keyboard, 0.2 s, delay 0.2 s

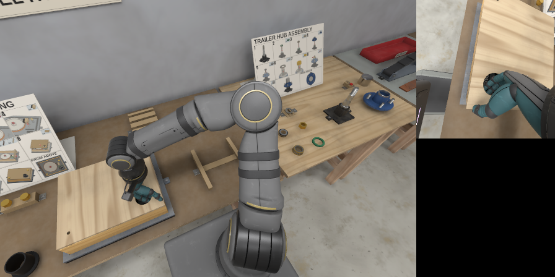R -163 596 245, 62 77 -15, -75 64 17, 33, tips 13 16 105, 18 63 105, 4 62 105. Base. Camera 1484, 0 78 63, 100 0 0

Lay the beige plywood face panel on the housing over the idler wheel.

> a4 r20 w1
